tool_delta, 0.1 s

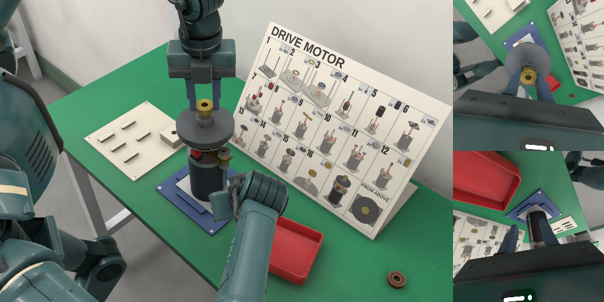R 15 670 501, -16 82 55, -96 0 -27, 44. L -40 531 624, 1 100 0, 100 -1 2, 31. Base. Camera 1587, 0 73 69, 100 0 0

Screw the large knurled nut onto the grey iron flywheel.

L500500500500500523470
